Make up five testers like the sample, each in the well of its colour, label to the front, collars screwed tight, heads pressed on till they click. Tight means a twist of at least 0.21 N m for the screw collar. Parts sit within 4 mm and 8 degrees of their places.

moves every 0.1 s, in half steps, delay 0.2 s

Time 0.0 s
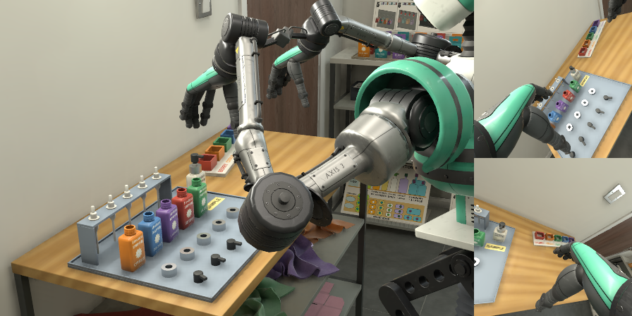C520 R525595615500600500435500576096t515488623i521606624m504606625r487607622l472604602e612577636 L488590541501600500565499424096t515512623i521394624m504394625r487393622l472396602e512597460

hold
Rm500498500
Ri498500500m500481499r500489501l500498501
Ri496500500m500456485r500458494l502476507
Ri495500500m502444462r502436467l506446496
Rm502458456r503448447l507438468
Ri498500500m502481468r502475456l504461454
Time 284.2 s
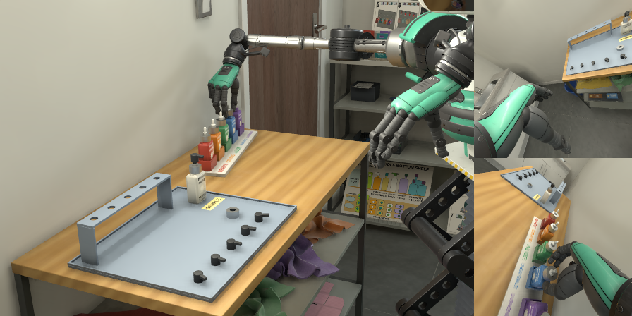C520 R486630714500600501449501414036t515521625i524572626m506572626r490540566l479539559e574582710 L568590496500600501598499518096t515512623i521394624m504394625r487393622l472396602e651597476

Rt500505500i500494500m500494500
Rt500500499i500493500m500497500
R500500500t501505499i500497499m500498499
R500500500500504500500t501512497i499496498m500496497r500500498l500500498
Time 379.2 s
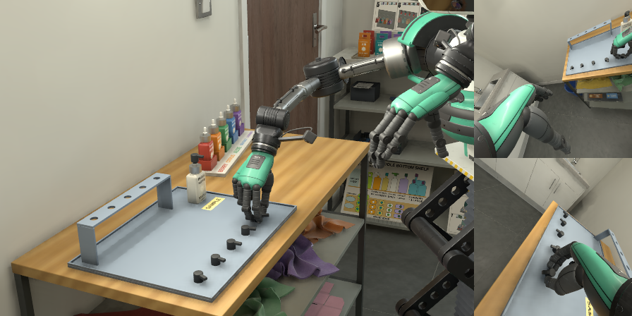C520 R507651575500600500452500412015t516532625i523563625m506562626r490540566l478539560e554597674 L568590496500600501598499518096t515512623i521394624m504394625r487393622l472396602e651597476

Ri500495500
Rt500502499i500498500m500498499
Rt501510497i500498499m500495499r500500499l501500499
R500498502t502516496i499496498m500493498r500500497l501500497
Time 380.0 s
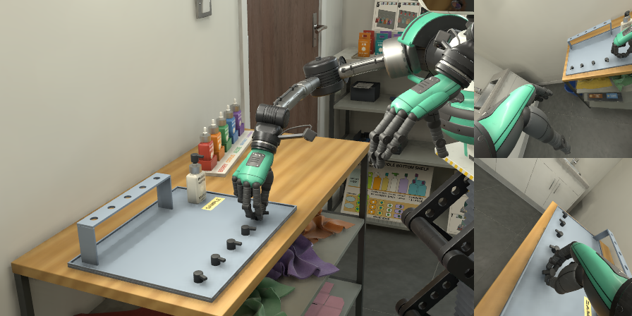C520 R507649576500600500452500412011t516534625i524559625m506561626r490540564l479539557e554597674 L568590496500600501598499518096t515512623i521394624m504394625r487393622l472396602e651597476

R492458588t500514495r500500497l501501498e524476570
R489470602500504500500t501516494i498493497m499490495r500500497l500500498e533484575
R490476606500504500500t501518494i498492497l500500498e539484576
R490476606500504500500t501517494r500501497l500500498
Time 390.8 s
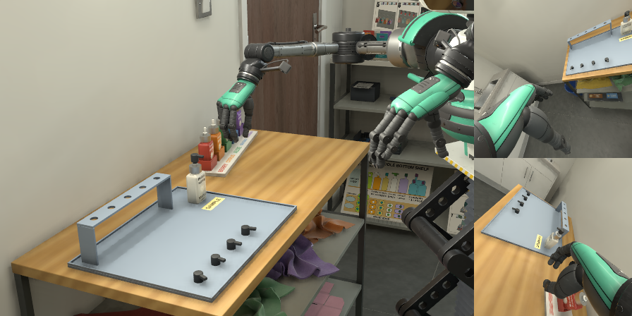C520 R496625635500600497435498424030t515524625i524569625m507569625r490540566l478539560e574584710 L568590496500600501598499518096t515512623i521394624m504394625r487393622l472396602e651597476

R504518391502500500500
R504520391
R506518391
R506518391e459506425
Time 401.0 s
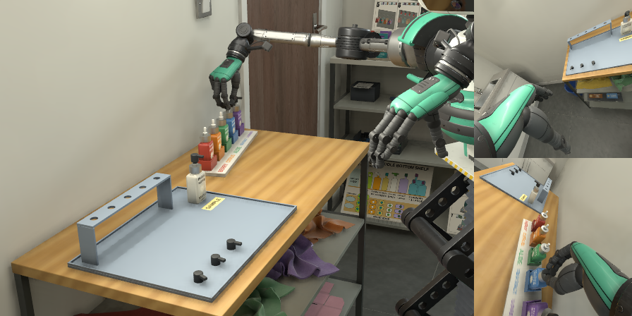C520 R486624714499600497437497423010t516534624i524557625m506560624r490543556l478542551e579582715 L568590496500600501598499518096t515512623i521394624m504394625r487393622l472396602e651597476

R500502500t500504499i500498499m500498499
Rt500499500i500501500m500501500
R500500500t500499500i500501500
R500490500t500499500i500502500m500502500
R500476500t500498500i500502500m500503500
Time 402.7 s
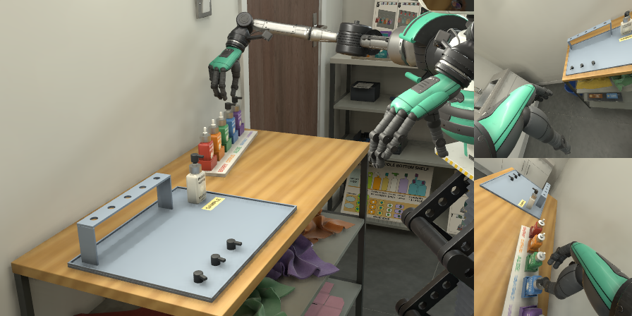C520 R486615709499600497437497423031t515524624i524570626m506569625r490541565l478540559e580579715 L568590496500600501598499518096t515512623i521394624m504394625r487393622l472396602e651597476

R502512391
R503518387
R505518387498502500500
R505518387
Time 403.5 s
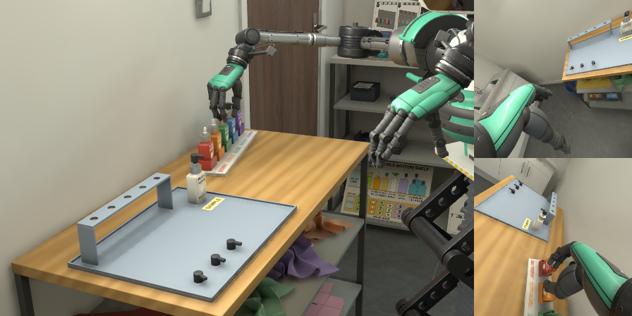C520 R488619663499600498435498424031t515524624i524570626m506569625r490540566l479539560e580581715 L568590496500600501598499518096t515512623i521394624m504394625r487393622l472396602e651597476

R504516389
R504516389500502500500
R505518387
R503518387500502500500
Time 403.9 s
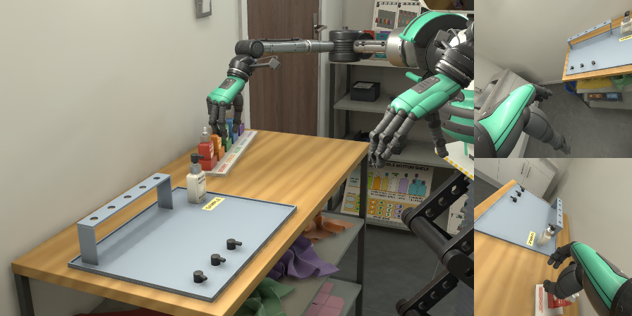C520 R489623639500600498434498425031t515524624i524570626m506569625r490540566l479539560e573583709 L568590496500600501598499518096t515512623i521394624m504394625r487393622l472396602e651597476

R504518389500504502500e453504445
R504516389
R504516389502502500500
R504516389
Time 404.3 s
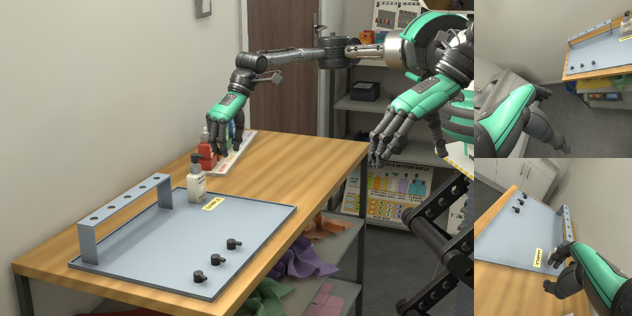C520 R490627615500600499432499427031t515524624i524570626m506569625r490540566l479539560e563585698 L568590496500600501598499518096t515512623i521394624m504394625r487393622l472396602e651597476

R505518387500502502500
R505518387500502502500
R504518389500502500500e472502411
R502516389500502500500e477498406
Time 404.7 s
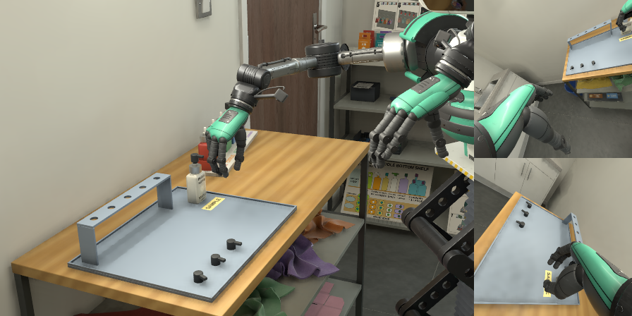C520 R491631591500600499431500428031t515524624i524570626m506569625r490540566l479539560e554587683 L568590496500600501598499518096t515512623i521394624m504394625r487393622l472396602e651597476

R502516389500502502500e484502401
R505518387500502502500e491504397
R504520389
R503526397500502502500
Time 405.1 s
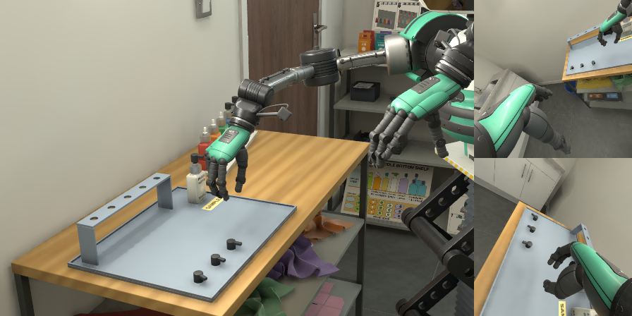C520 R492635567501600500430500429031t515524624i524570626m506569625r490540566l479539560e549588662 L568590496500600501598499518096t515512623i521394624m504394625r487393622l472396602e651597476

R502532411
R501538439
R500538467
R498524489
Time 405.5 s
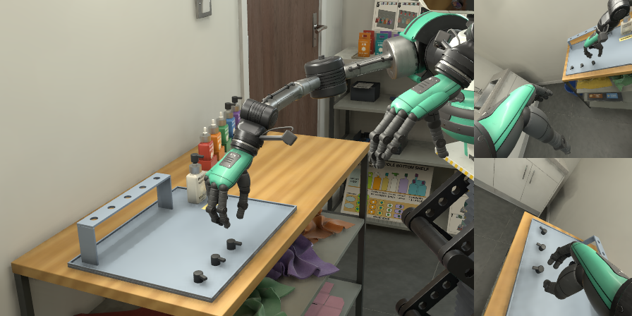C520 R493641546501600500429501429031t515524624i524570626m506569625r490540566l479539560e551589640 L568590496500600501598499518096t515512623i521394624m504394625r487393622l472396602e651597476

R498508500
hold
hold
R500512500
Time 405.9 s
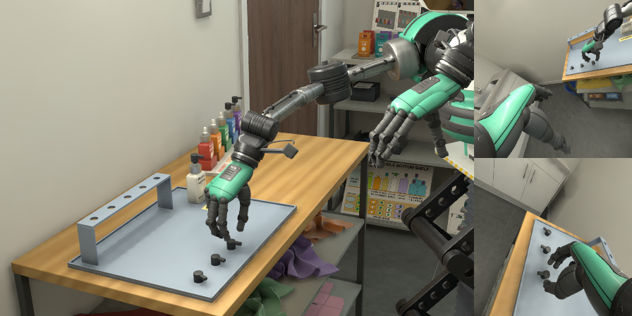C520 R492645544500600500429500429031t515524624i524570626m506569625r490540566l479539560e553591634 L568590496500600501598499518096t515512623i521394624m504394625r487393622l472396602e651597476

R500524500
R500530500
R500526500
R502516500
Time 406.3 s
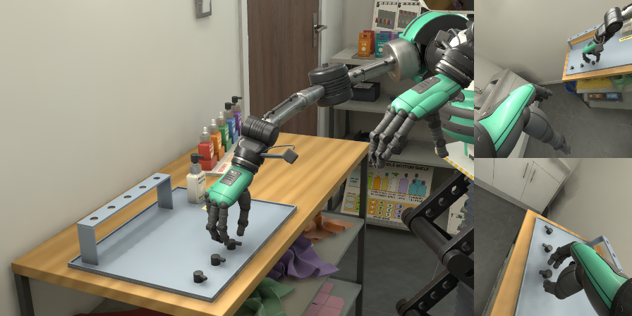C520 R492648544500600500429500429031t515524624i524570626m506569625r490540566l479539560e553593634 L568590496500600501598499518096t515512623i521394624m504394625r487393622l472396602e651597476

hold
hold
hold
R498500500t500505500i499494500m500495500
hold
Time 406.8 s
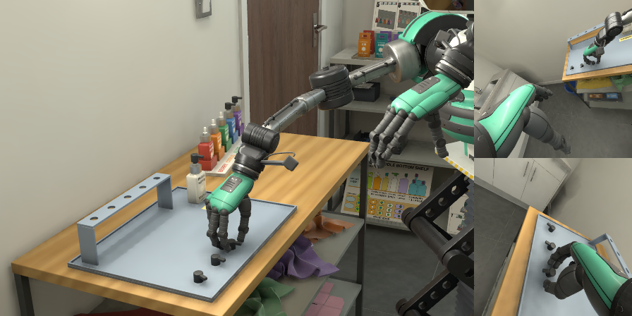C520 R493651544500600500429500429031t515524624i524570626m506569625r490540566l479539560e554594633 L568590496500600501598499518096t515512623i521394624m504394625r487393622l472396602e651597476

Ri500493500m500495500
R500498500t500504500i500493500m500495500
Rt500504500i500494500m500495500
Rt500504500i500493499m500495500
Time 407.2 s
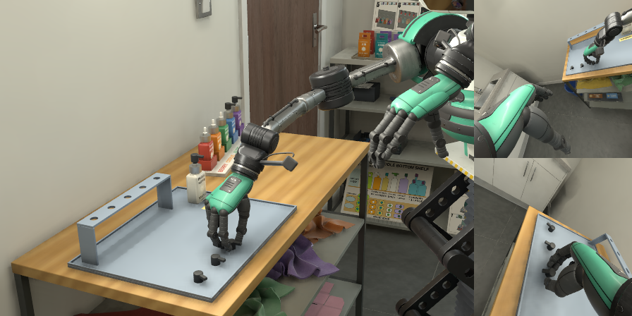C520 R492651544500600500429500429020t515528624i524563626m506564625r490540566l479539560e554594633 L568590496500600501598499518096t515512623i521394624m504394625r487393622l472396602e651597476

Rt500504500i500493499m500495500
Rt500501500i500498500m500499500
Rt501508498i499497499m500498499r500500499l500500499
Rt502515495i498495497m500495497r500500497l500500497
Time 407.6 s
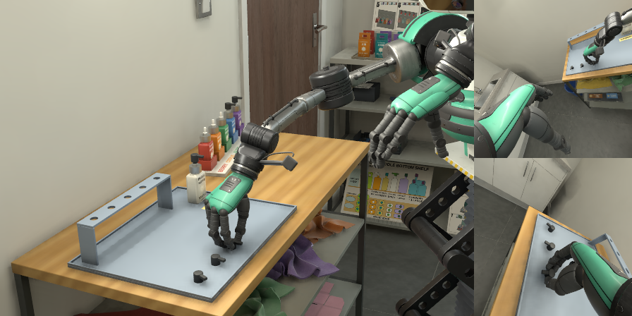C520 R492651544500600500429500429013t515530625i524557626m506559626r490540566l479539560e554594633 L568590496500600501598499518096t515512623i521394624m504394625r487393622l472396602e651597476

Rt502519494i498492497m500493496
R500498502t502517494r500500497l501500497
R501482504i498490497m499492497r500500497l501501497
R499464514e488480522
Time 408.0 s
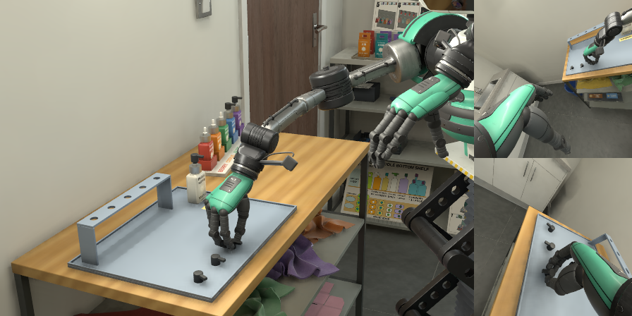C520 R492651544500600500429500429010t515533624i524558626m506559625r490540563l479539557e554594633 L568590496500600501598499518096t515512623i521394624m504394625r487393622l472396602e651597476

R497452540r500500497l500500498
R495448570500498500500r500500497l500500498
R495456593500496500500
R492464606500496500500t501516495r500501497l500501498
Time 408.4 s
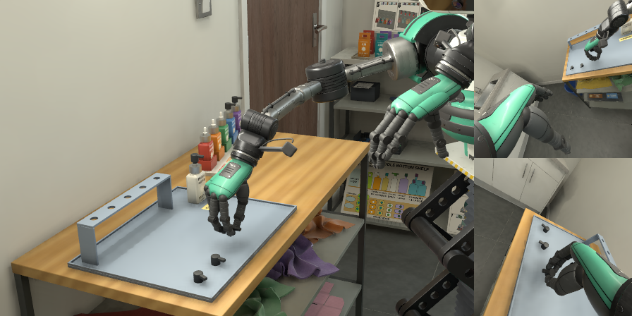C520 R492644549499600500429500429010t515533624i524557626m506559625r491540560l479539554e552591639 L568590496500600501598499518096t515512623i521394624m504394625r487393622l472396602e651597476

R494468611500496498500e499488606
R494468611500496498500e507486603
R494470611500496500500r499501499l500501499e515488596
R494470611498496500500e522490591
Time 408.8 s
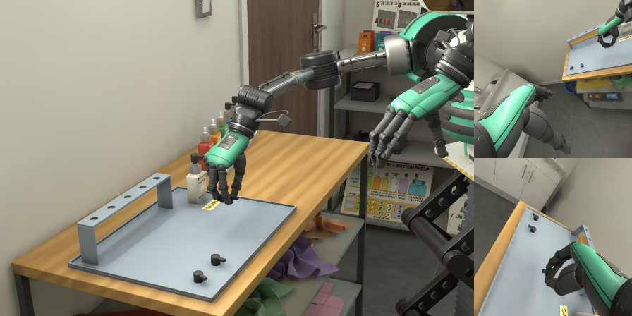C520 R490636571499600500431499427010t515533624i524557626m506559625r491541557l479540552e549589661 L568590496500600501598499518096t515512623i521394624m504394625r487393622l472396602e651597476

R494472611498494500500e527490586
R493474613r500502499l500501500
R493476613500494498500
R493476613500494498500
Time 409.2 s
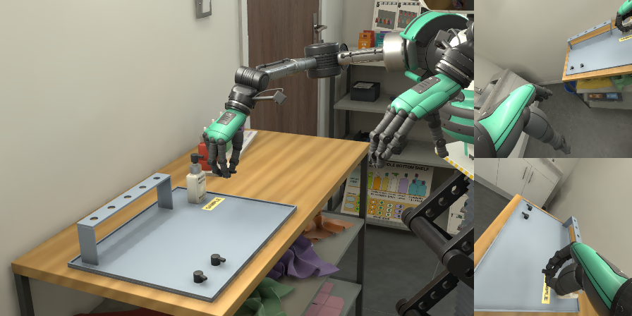C520 R489630595498600498434497425010t515533624i524557626m506559625r490542556l478541551e554587681 L568590496500600501598499518096t515512623i521394624m504394625r487393622l472396602e651597476

R492476610500494500500
R491476612500496500500
R493476613500496500500
R494476611500496500500e538484548
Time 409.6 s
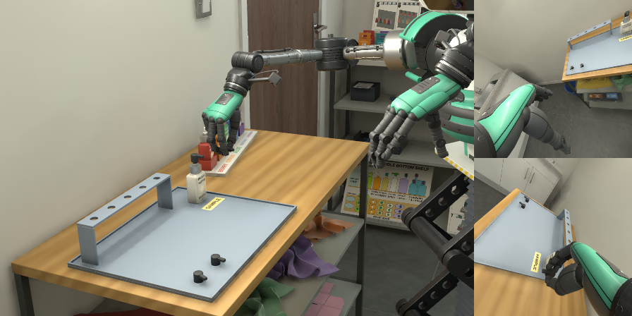C520 R487625618498600498437497423010t515533624i524557626m506559625r490543556l478542551e561586696 L568590496500600501598499518096t515512623i521394624m504394625r487393622l472396602e651597476

R494476611500496500500
R494474611498496500500
R494476611498494500500
R494476611
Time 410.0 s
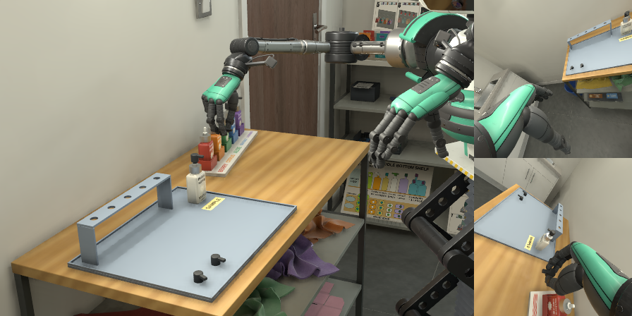C520 R486620642497600497439496421010t515533624i524557626m506559625r490543556l478542551e570583706 L568590496500600501598499518096t515512623i521394624m504394625r487393622l472396602e651597476

R494476611500496500500
R494476611500496500500
R494476611
R492480608500498498500e504486503
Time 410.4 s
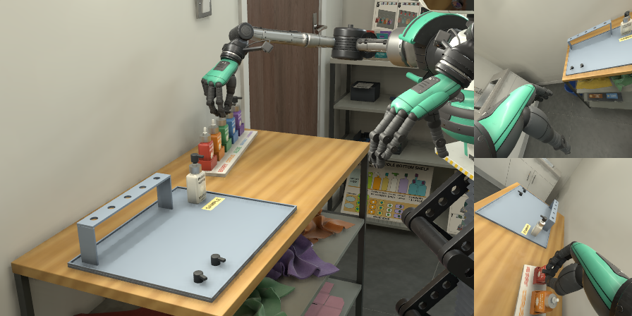C520 R484615666497600496442495419010t515533624i524557626m506559625r490543556l478542551e576582712 L568590496500600501598499518096t515512623i521394624m504394625r487393622l472396602e651597476

R493496602500496500500
R495512591
R496526566
R497528540
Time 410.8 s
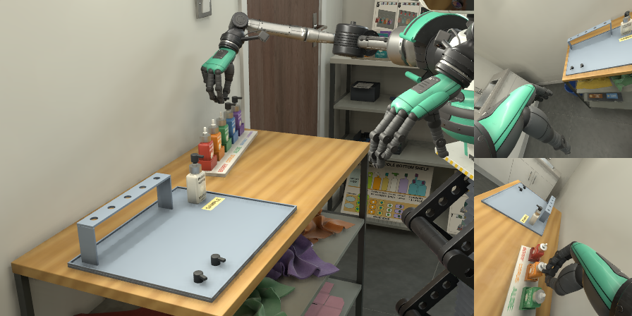C520 R483612688497600495444494417010t515533624i524557626m506559625r490543556l478542551e577580713 L568590496500600501598500518096t515512623i521394624m504394625r487393622l472396602e651597476

R499520518
hold
hold
hold
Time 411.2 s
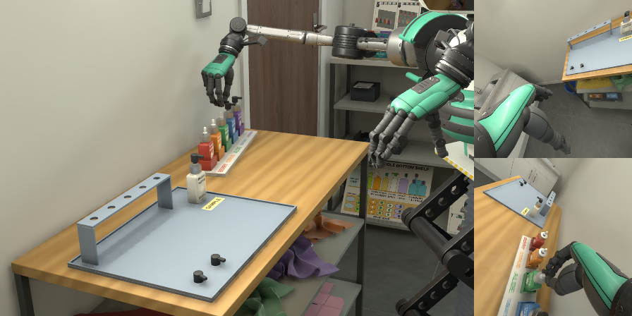C520 R482617696497600495444494417010t515533624i524557626m506559625r490543556l478542551e576581713 L568590496500600501598499518096t515512623i521394624m504394625r487393622l472396602e651597476

hold
R500506500500496500500
R498514498500494500500
R498516498
R498514500
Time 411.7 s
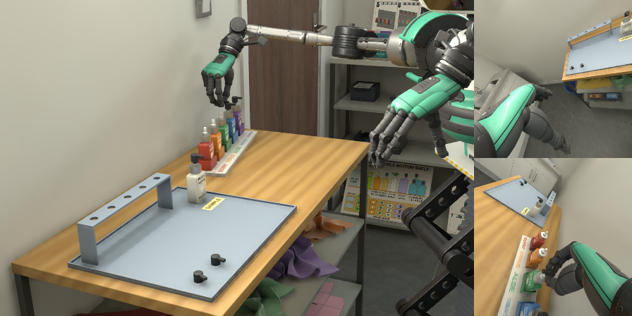C520 R482617696497600496445495417010t515533624i524557626m506559625r490543556l478542551e576581712 L568590496500600501598499518096t515512623i521394624m504394625r487393622l472396602e651597476

R500510500
R502508500
R502504500
R500504500
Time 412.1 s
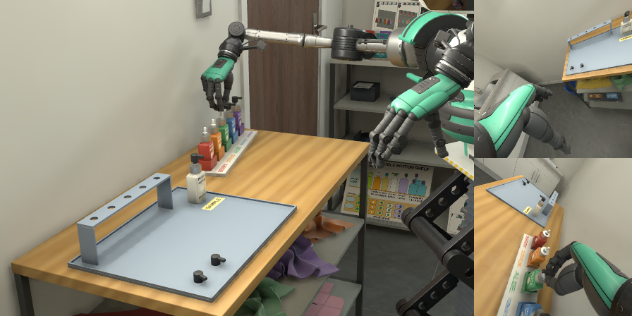C520 R482621695497600496446495416010t515533624i524557626m506559625r490543556l478542551e576582712 L568590496500600501598499518096t515512623i521394624m504394625r487393622l472396602e651597476

R500504500
R500506500
hold
hold
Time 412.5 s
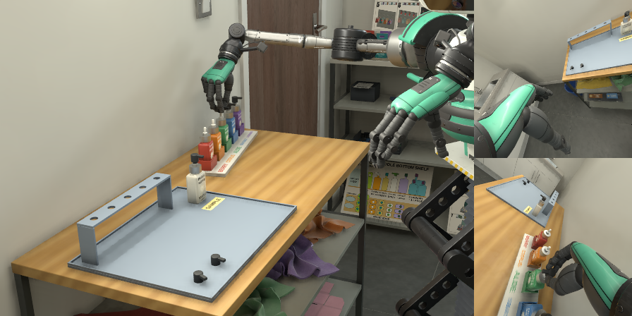C520 R482621695497600496446494416010t515533624i524557626m506559625r490543556l478542551e576582712 L568590496500600501598500518096t515512623i521394624m504394625r487393622l472396602e651597476

hold
hold
R500504500
R500510500
R500512500
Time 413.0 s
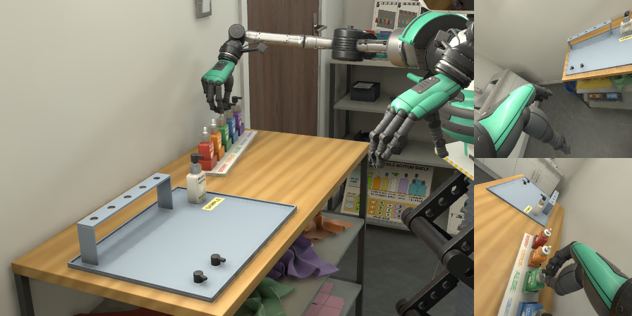C520 R482622695497600496446495416010t515533624i524557626m506559625r490543556l478542551e576583712 L568590496500600501598499518096t515512623i521394624m504394625r487393622l472396602e651597476

R500514500
R500516500
R502516500
R500514502
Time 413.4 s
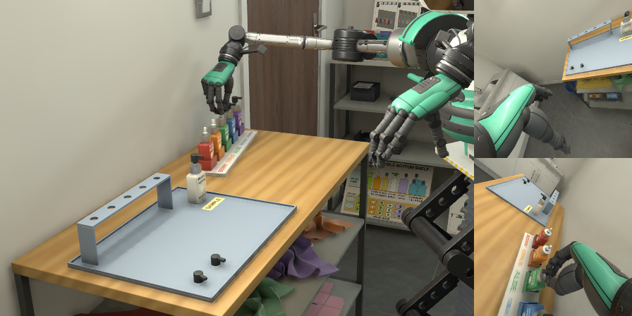C520 R482623695496600495446494416009t514533624i523556626m505558625r490543556l478542551e576583712 L568590496500600501598500518096t515512623i521394624m504394625r487393622l472396602e651597476

R500512502
hold
hold
R500502502495504495500
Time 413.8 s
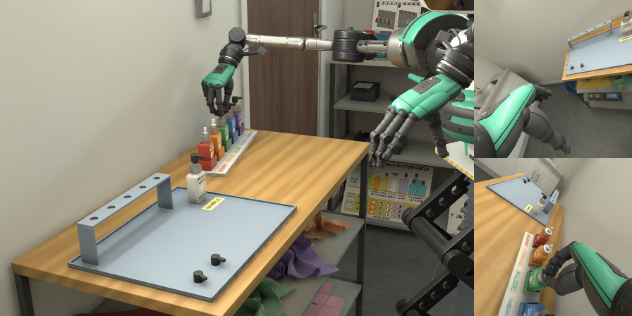C520 R482625695496600495446494416009t514533624i523556626m505558625r490543556l478542551e576584712 L568590496500600501598499518096t515512623i521394624m504394625r487393622l472396602e651597476

R500496502492508490500
hold
hold
hold
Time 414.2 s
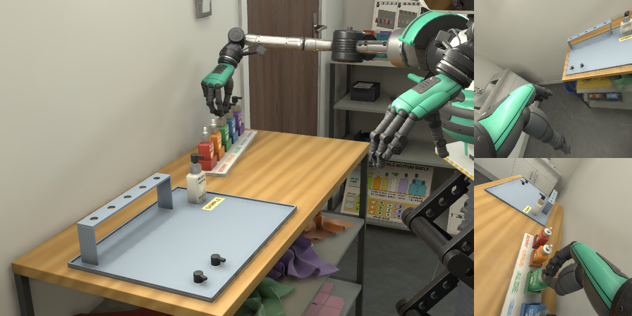C520 R482624695500600492444494418009t514533624i523556626m505558625r490543556l478542551e575584711 L568590496500600501598499518096t515512623i521394624m504394625r487393622l472396602e651597476

Ri498490496
R500498500
hold
hold
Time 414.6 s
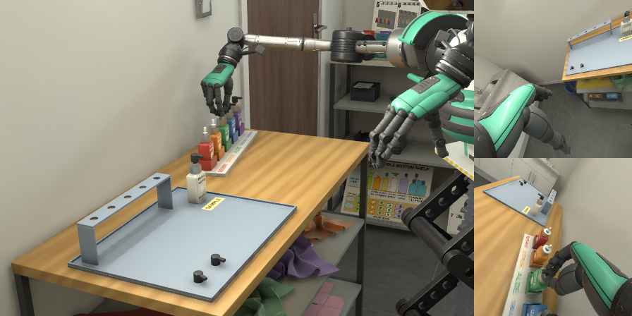C520 R482624695500600492443494418009t514533624i523556626m505558625r490543556l478542551e575584711 L568590496500600501598499518096t515512623i521394624m504394625r487393622l472396602e651597476

R500500500t501508498i499495498m500496498
R500502500t501500500i500501500m500499500
Rt500499500m500501500
R500500500t500499500i500502500m500502500
R500488502t500498500i500502500m500502500
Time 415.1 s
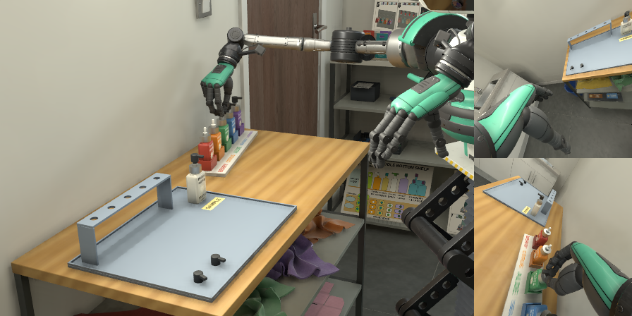C520 R482624695500600492443493418011t514532624i524557626m505559625r490543556l478542551e575584711 L568590496500600501598499518096t515512623i521394624m504394625r487393622l472396602e651597476

R500476502t500497500i500503500m500503500
R500468500t501491500i500512500m500509500r500498504l501498502
R502472498t501492500m500509500r500499503l500499503
R500482500t501496500i500508500m501507500r500498507l501498505
